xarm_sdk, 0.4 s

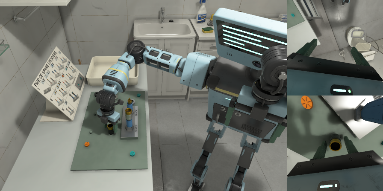R 367 -574 42, 0 0 -100, 0 100 0, 56. L 431 23 450, 0 0 -100, 0 100 0, 110. Base. Camera 931 -19 912, -65 -40 -64, -52 85 0
right.set_servo_cartesian([366.6, -573.9, 42.0, 180.0, -0.1, -180.0])
right.set_gripper_position(431)
left.set_servo_cartesian([431.2, 22.8, 450.1, 180.0, 0.0, 180.0])
left.set_gripper_position(850)
base.move(0.0, 0.0, 0.0)

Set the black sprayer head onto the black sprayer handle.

right.set_servo_cartesian([365.9, -573.4, 31.4, 180.0, -0.1, -179.9])
left.set_servo_cartesian([431.1, 22.7, 450.0, 180.0, 0.0, 180.0])
